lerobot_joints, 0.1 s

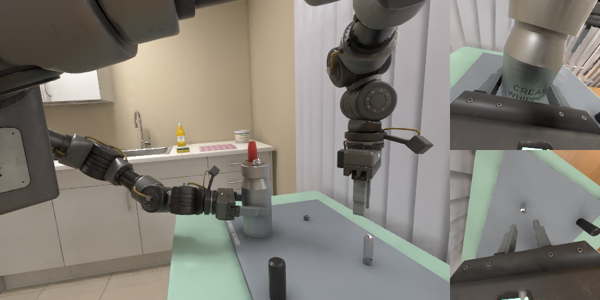R joints 112 55 -131 84 -69 15 36, 521 -518 139, -1 1 -100, -99 15 1, 34. L joints 58 -9 -110 68 27 -22 -113, 545 -282 90, 55 -83 -13, -84 -55 0, 79. Torso joints 780. Base. Camera 12 -521 339, 83 53 -16, 53 -84 -6
{"right_j1.pos": 112.1, "right_j2.pos": 54.9, "right_j3.pos": -130.8, "right_j4.pos": 84.1, "right_j5.pos": -69.1, "right_j6.pos": 15.2, "right_j7.pos": 36.3, "right_grip.pos": 31, "left_j1.pos": 58.0, "left_j2.pos": -8.9, "left_j3.pos": -110.1, "left_j4.pos": 67.9, "left_j5.pos": 27.1, "left_j6.pos": -21.5, "left_j7.pos": -112.8, "left_grip.pos": 72, "t1.pos": 779.7, "forward.pos": 0.0, "left.pos": 0.0, "turn_left.pos": 0.0}

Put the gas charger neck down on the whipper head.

{"right_j1.pos": 107.1, "right_j2.pos": 56.4, "right_j3.pos": -128.2, "right_j4.pos": 81.1, "right_j5.pos": -67.9, "right_j6.pos": 12.8, "right_j7.pos": 28.5, "right_grip.pos": 31, "left_j1.pos": 58.0, "left_j2.pos": -8.9, "left_j3.pos": -110.0, "left_j4.pos": 67.8, "left_j5.pos": 27.2, "left_j6.pos": -21.3, "left_j7.pos": -112.7, "left_grip.pos": 63, "t1.pos": 778.3, "forward.pos": -0.1, "left.pos": 0.0, "turn_left.pos": 0.0}
